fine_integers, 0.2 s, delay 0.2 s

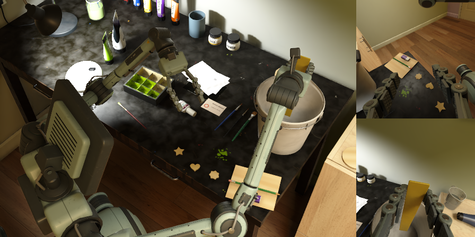R 812 -114 412, 78 50 -37, 51 -86 -7, 33. L 554 80 236, -8 -86 -50, -100 9 0, 65. Camera 56 -723 1274, 32 56 -76, 85 -52 -3
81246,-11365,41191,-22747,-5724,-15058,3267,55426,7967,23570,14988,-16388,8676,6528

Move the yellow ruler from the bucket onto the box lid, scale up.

77458,-16307,48774,-19390,-7243,-15080,2198,55422,7945,23568,14994,-16392,8670,6529
